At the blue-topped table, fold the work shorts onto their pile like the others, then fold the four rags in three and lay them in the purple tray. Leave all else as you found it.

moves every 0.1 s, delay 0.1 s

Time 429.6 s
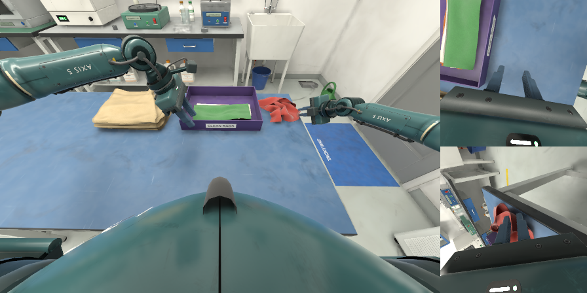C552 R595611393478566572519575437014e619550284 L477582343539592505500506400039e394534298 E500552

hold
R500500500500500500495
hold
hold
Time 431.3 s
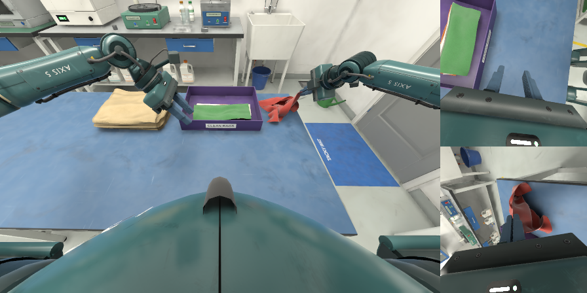C552 R585582391489575565513566426002e618534286 L476576340558581499499500400039e388538292 E500552

R492456492496504499500 L499490495500502491500
R491456493496504499500 L499490495500502490500
R491456493495504500500 L499490495499501490500
R492455493495504500500 L500489495499501491500
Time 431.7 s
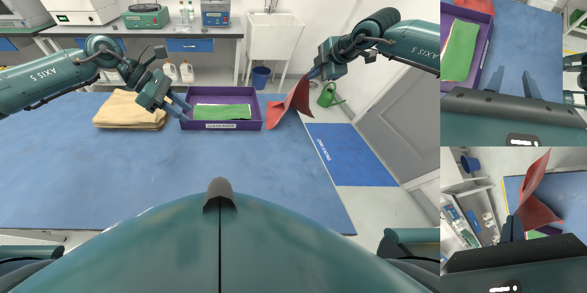C552 R582564387493579561509561422002e618527286 L476572338569572498497500400039e384540288 E500552

R492455492496504499500e490476505 L500489496500502491500
R492457491496504499500 L499489496500502491500
R491465484495503500500 L500490496499501491500
R491474477495502500500 L501490496499501492500e496500495
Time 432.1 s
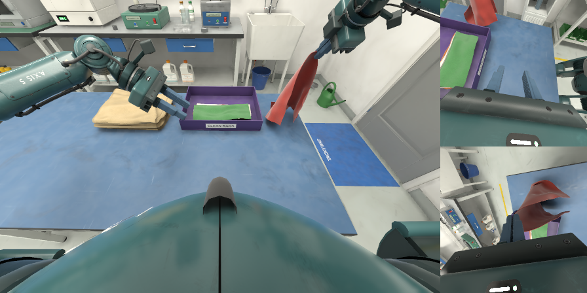C552 R578545383497583556505556417002e614517287 L476567336578562496495500400039e382542285 E500552

R492478474495502500500 L502491497500502493500
R492479473494502500500 L502490497500502494500
R491479473494501500500 L502490497499502493500
R490479473494501500500 L502491497499501493497
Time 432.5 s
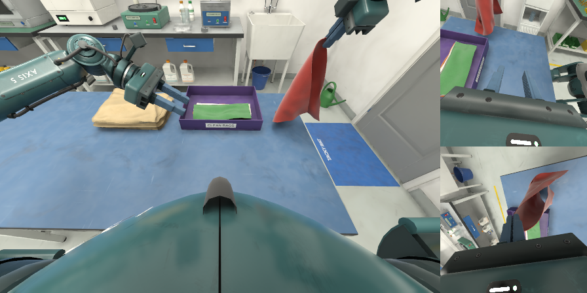C552 R575536373498586551503551414002e614512285 L477563335583555494493500400039e381542283 E500552

R491478473494501500500e498485495 L502491497499501493500
R491478473493501500500e497484495 L502490497500502493500
R491479473493501500500 L502490497500502494500
R491479474494501500500 L502491498499501494500
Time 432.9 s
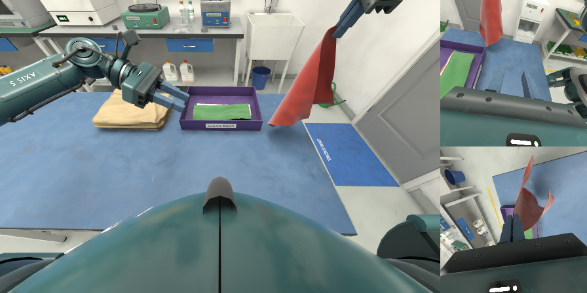C552 R571526360499591542501542409002e613507283 L478559334589545491490500400036e380544282 E500552

R491479474494501500500 L502490497499501493500
R490480474494501500500 L502491497499502493500
R483486477495501500500 L504491497500502495500
R476494481495500501500 L507493498500501497497
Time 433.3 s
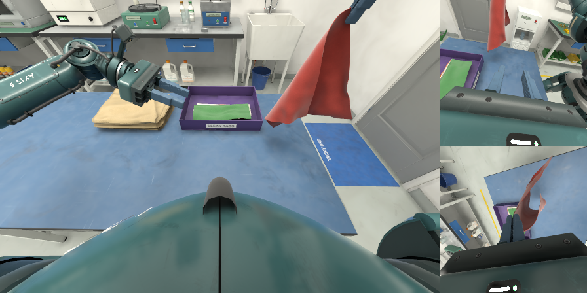C552 R567518349500594535500535406002e612502281 L478555332592536489488500401036e380546282 E500552

R472498484495500501500 L509494498499501498500
R471498484495500501500 L509493498499501498500
R471498484495500502500 L509492498500500497500
R471498483495500502500e488490504 L509493498500500497500
